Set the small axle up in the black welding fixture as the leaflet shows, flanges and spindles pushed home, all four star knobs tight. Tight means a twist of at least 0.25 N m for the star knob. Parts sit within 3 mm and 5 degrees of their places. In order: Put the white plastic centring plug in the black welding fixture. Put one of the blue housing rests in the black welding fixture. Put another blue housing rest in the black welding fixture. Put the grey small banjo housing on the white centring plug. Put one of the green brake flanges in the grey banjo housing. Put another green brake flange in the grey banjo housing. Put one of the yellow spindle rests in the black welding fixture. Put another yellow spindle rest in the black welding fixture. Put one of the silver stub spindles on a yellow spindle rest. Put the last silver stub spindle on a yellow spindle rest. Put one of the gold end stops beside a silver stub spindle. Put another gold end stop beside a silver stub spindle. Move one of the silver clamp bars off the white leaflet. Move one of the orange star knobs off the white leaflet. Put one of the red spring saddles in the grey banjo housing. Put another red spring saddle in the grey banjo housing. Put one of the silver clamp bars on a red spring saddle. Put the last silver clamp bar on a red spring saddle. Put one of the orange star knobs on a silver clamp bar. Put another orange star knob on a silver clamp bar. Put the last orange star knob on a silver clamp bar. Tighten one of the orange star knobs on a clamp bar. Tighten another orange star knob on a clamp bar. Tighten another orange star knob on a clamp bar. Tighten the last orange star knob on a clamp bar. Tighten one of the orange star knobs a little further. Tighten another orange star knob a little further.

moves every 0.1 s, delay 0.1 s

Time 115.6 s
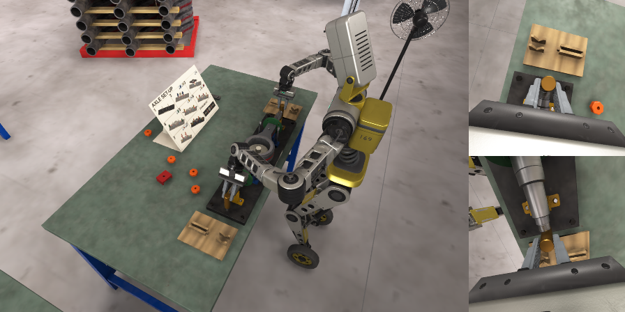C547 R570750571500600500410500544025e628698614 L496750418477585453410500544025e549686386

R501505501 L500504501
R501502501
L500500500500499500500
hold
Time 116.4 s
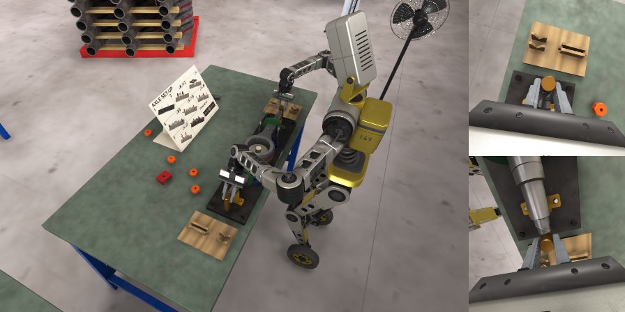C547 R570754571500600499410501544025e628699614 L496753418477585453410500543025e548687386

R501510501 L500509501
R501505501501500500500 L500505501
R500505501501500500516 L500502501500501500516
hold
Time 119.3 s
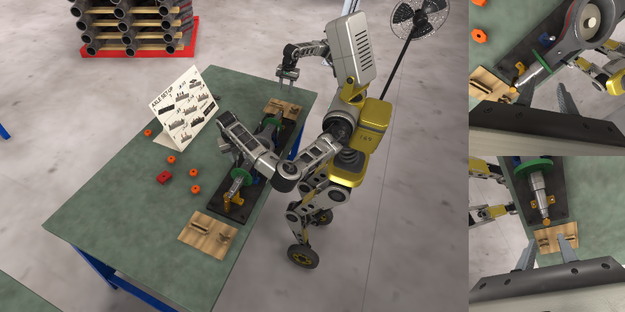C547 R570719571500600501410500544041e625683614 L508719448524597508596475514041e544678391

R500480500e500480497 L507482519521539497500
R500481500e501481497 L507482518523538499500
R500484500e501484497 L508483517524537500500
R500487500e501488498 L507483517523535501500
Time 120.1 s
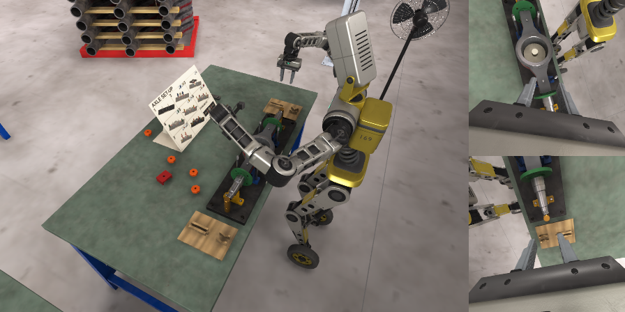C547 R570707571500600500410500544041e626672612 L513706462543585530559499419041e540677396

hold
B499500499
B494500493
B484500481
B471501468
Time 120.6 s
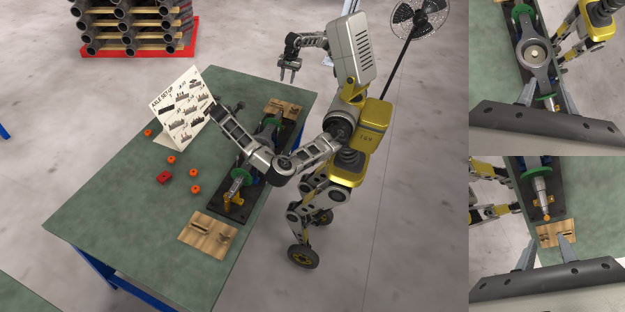C547 R571707571500600500410500544041e627672612 L514706463544585530558499419041e540677396

L502499500 B460502456
L502499500 B451502446
B445503437
R502500500500501500500 L501499501500501501500 B440504431
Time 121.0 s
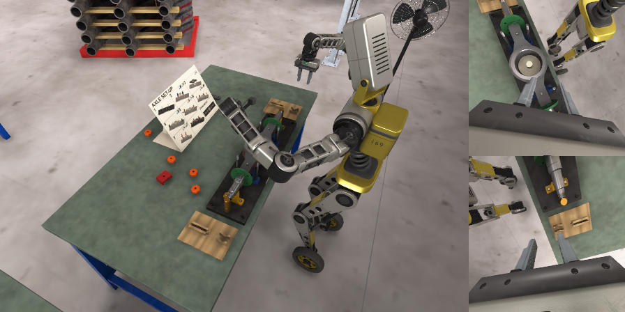C547 R597707570500600500417500556041e657672603 L526706470547585525547499412041e543677401

B437504428
B436504428
B438504429
B441504433
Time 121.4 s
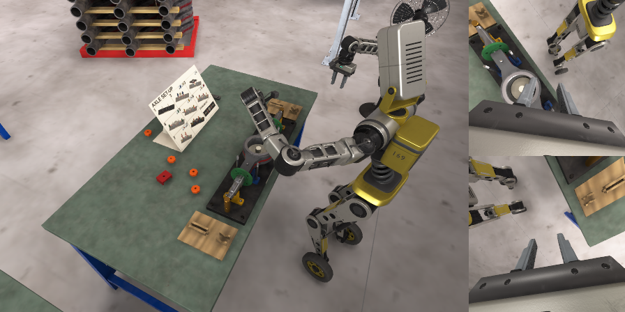C547 R639707561500600500432500573041e705672580 L548705479551585513526500403041e549677408

B447503440
B456502450
L499501500 B465502460
R498500501 B476501472
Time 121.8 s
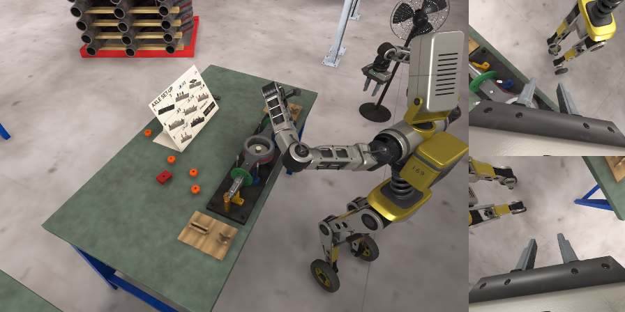C547 R673707545500600500446500584041e741672552 L568705481552585504508500400041e556677412

R498500501 L498501500 B487500485
L498501500 B499500494
R498501501 B508500493
B515500485
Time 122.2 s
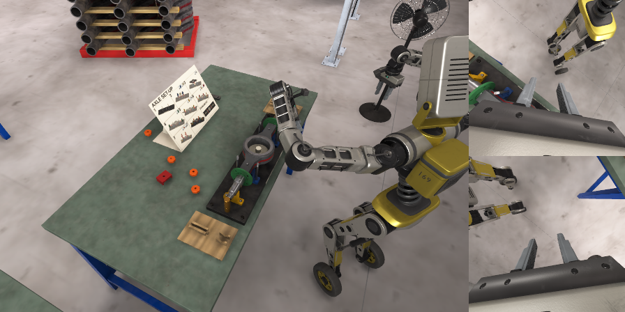C547 R682707540500600500451500587041e751672543 L574705482552585501502500400041e558677413

R500500501500499500500 B522499476
B529499468
L500500502 B536499460
R500501501 B543498453
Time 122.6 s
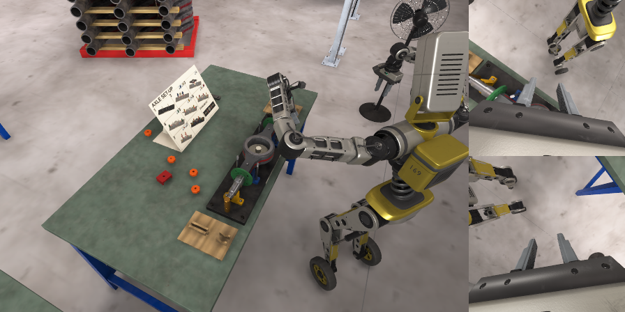C547 R684707548500600500456500590041e753672546 L573706498552585497495500400041e552677430

B549497447
L501500502 B554497441
B558497436
B562496432
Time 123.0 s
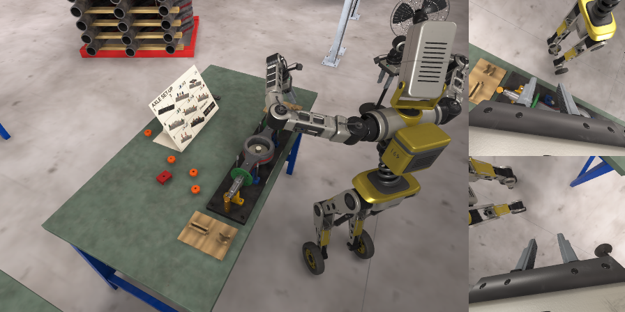C547 R694707567500600500471500596041e762672553 L575706535551585489479500402041e544677471

R501500500 B565495428
R502501501499501500500 B568495426
B569495424
R500500500500500500500 B570495424
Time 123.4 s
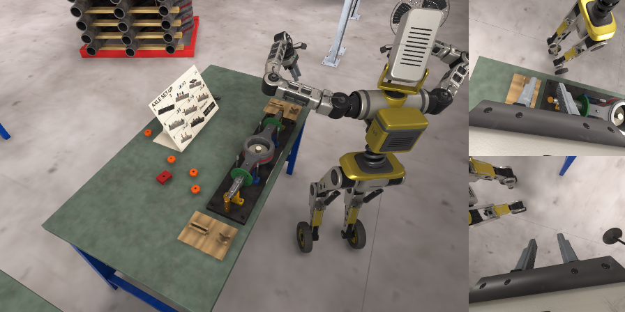C547 R714707591500600500497500600041e778672562 L591706589547585476456500410041e547677543

B570495424
B569496425
B567496426
B564496429
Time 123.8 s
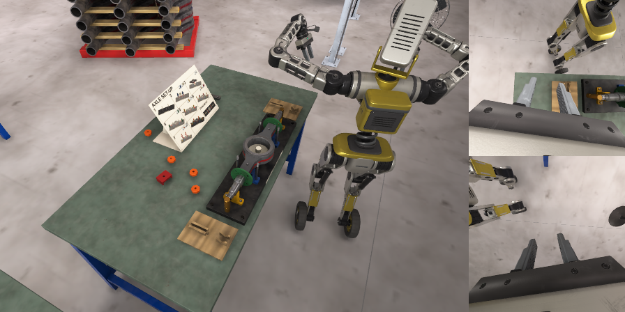C547 R735707607500600500517500599041e790672565 L614706631541585467438500421041e558677587

B561496433
B557496438
B552497444
B546498450
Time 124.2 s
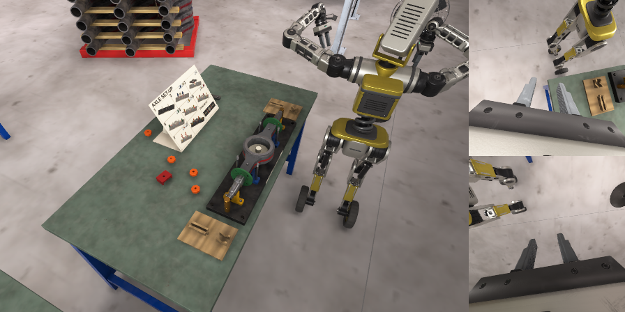C547 R761707619500600500539500592041e807672566 L649706670532585459422499438041e588677645

B540499456
L499500499 B534499462
R499500500 B527499470
B520499479
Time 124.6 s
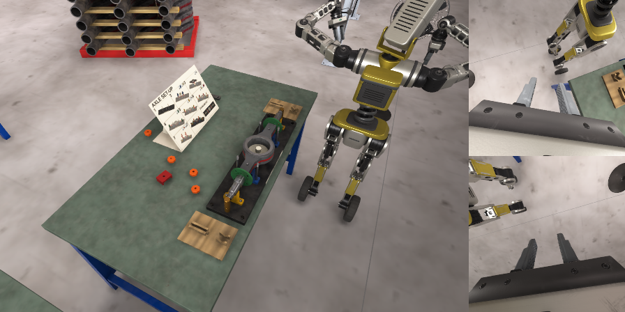C547 R777707623500600500551500586041e814672565 L673706688527585455414499448041e607677669

B512500487
R499499500 L498499499500499500500 B505500495
B504500503
B508500510
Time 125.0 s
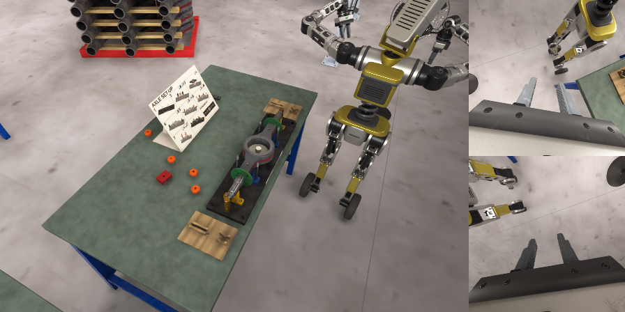C547 R781707624500600499554500584041e816672565 L679706692525585454413499451041e611677674

B515501517
B522501525
L499501501 B529501532
B535501538
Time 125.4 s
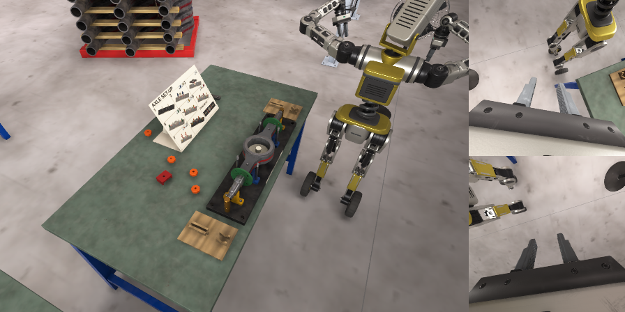C547 R781707634500600500549500587041e819672576 L676705696528585456416499446041e608677674

R500501501 B540501544
R499501502500499500500 B545502550
R499500501 B550503556
B554503561
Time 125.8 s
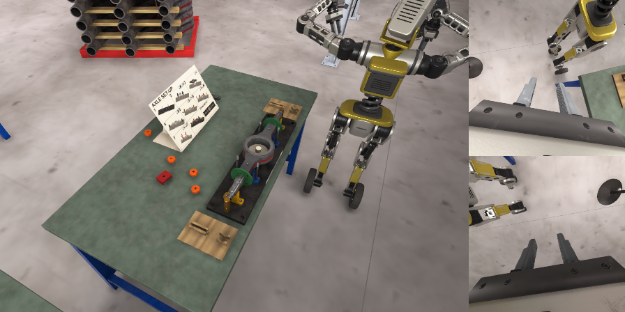C547 R781707661500600500537500593041e826672609 L667705708534585460424500435041e604677677

B558503565
B561504569
B564504572
R499500501 B567505575
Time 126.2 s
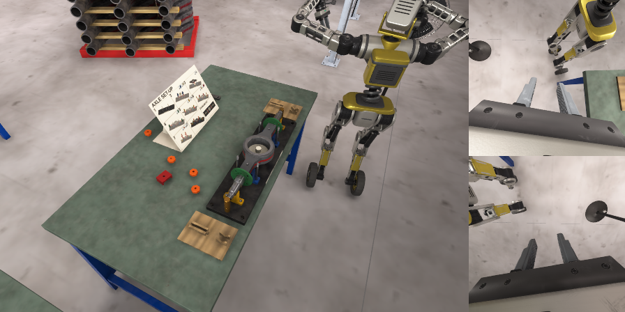C547 R773707699500600500517500599041e827672657 L653705723541585467438499421041e596677680

L499500500 B569505578
B571505580
B571505580
B571506580
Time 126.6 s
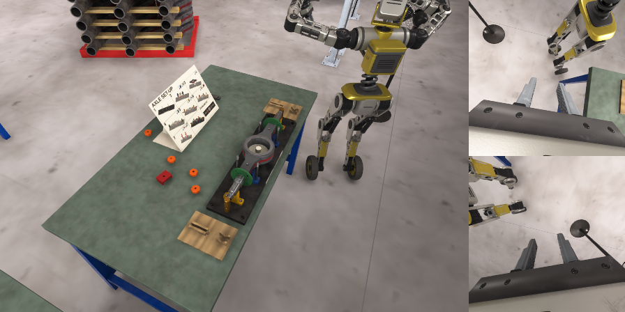C547 R753707743500600500493500600041e816672715 L631706737548585478459499409041e586677682

B571506580
B570505580
B569505578
B567504575
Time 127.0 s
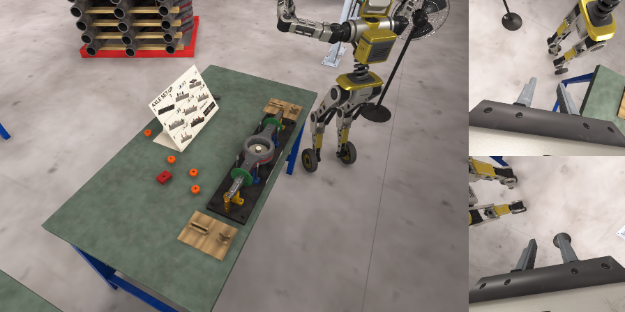C547 R723707781500600500469500595041e791672770 L605706746552585490482499402041e576677681

B564504572
B561504569
B557504565
B553503560
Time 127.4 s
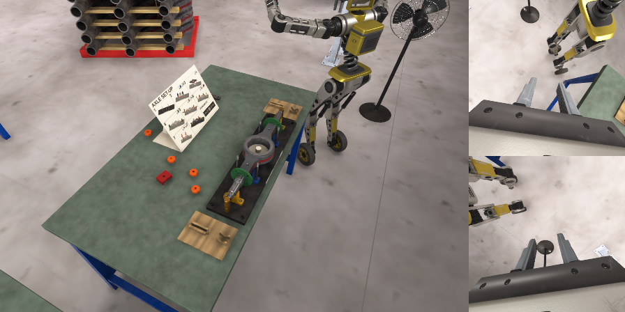C547 R688707809500600500448500586041e757672813 L581706748552585502505499400041e567677679

B549502554
L501500500 B544502549
B538502543
B532501537
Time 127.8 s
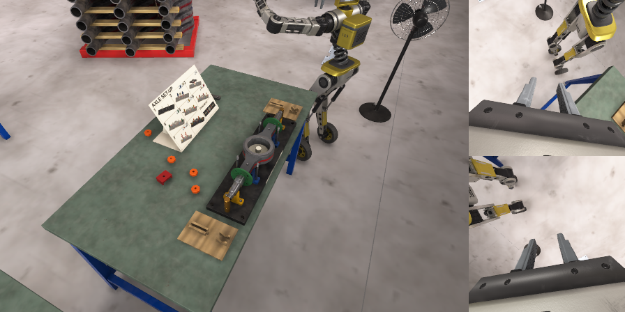C547 R658707824501600500435500576041e725672840 L563706746551585511522499402041e561677675

B527500531
R502500500 B521500524
B515500516
L501500500 B508500509
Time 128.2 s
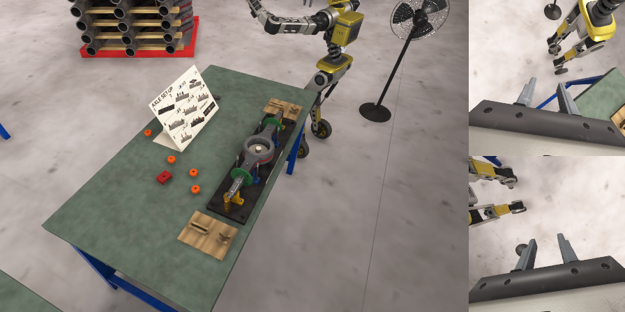C547 R640707830501600500427500569041e705672852 L553706744550585516531499405041e558677673

B503500504
B503500502
B506500503
L499500501 B511500505
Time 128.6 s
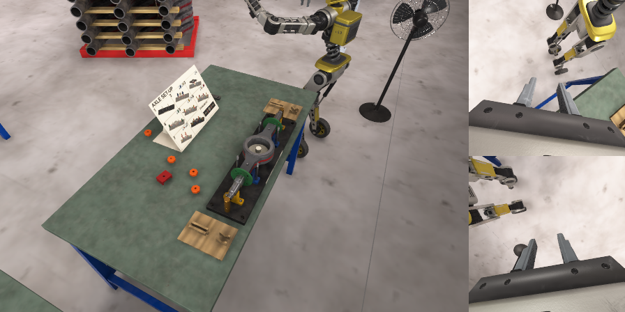C547 R636707831500600500426500567041e701672855 L551706743550585517533500406041e557677672

B515500507
B518500510
B522500512
R500500500 B526501514
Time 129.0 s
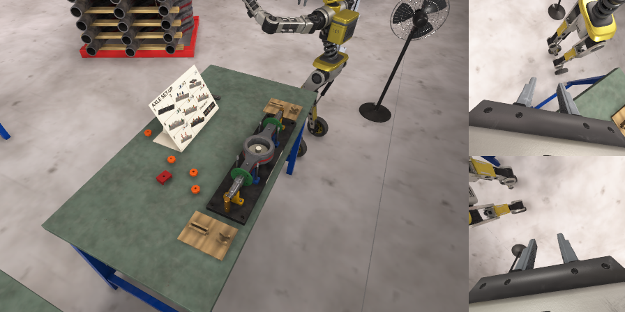C547 R630707835500600500425500566041e694672859 L547706745549585518535499406041e554677674

B529501515
B532500517
B536500519
B539501521
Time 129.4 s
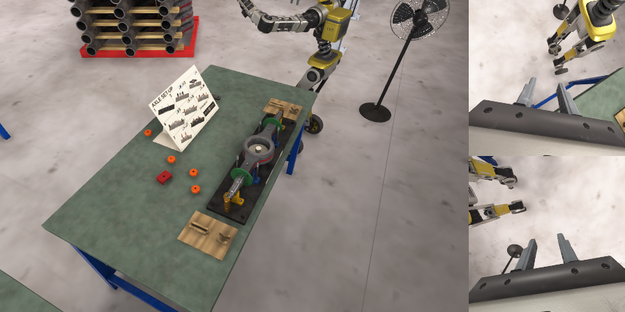C547 R616707841500600500422500562041e679672869 L537706747548585520539500408041e548677677

L499501500 B542501522
B545501524
B549501526
B552501527
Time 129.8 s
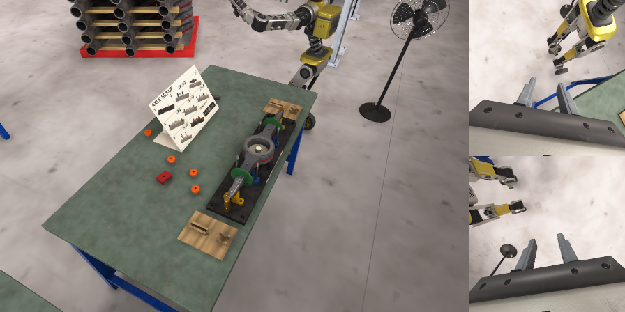C547 R592707850500600500417500556041e649672885 L520706750547585524546500411041e535677682

B554501528
B556502530
L500500499 B559502531
B561502532
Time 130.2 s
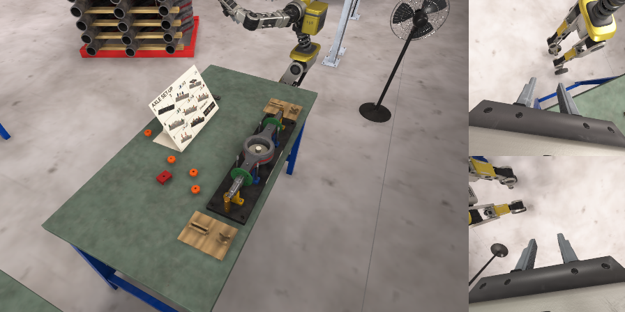C547 R567707858500600500413500549041e625672895 L504706753545585527553499415041e525677685

B563502534
B565502535
B567502535
R499500500 B569502536
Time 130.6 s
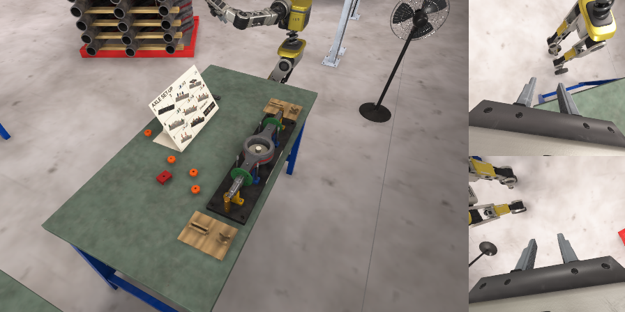C547 R533707864500600500408500540041e587672908 L481706753542585532562500421041e510678688

B571502537
B572503538
B572503538
R500500499 B573503539
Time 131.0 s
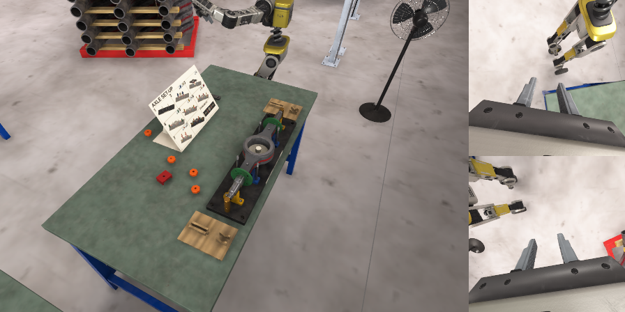C547 R495707868500600500404500529041e544672917 L456706752538585536570499429041e492678690

B574503539
B574503539
B574502540
B575502540
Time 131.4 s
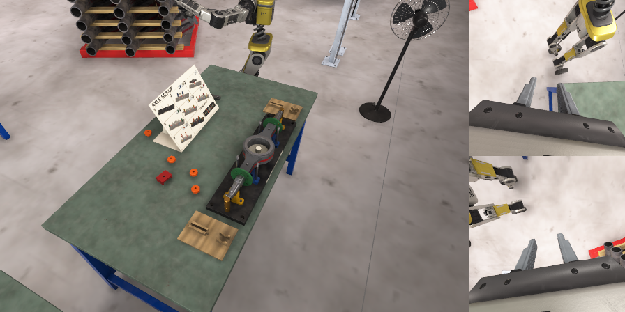C547 R455707867500600500402500518041e498672921 L430706746533585541578499438041e473678690

B575503539
B574503539
B573503539
B573502539
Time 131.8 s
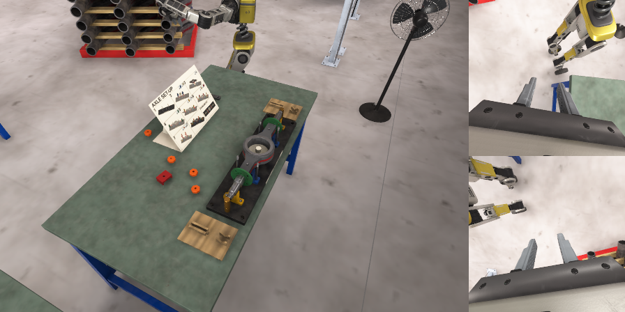C547 R415707861500600500400500505041e451672920 L405706738528585544585499448041e455678687

B572502538
B571502538
B570503537
B569503536
